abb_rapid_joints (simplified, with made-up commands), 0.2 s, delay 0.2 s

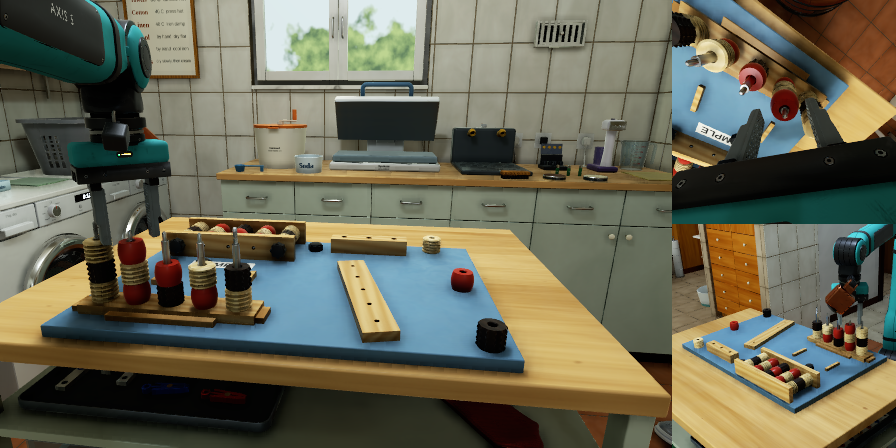R joints -12 -14 107 0 86 -30, 502 95 1015, 0 0 -100, -67 74 0, 50. Camera -37 -218 1180, 96 6 -26, 6 -100 0
MoveAbsJ [-12.1,-14.1,107.5,0.1,86.4,-29.9], v10, fine, tool0;
g_MoveTo 50.4;

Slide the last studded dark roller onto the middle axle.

MoveAbsJ [-1.9,-15.8,104.7,0.1,91.0,-40.0], v300, fine, tool0;
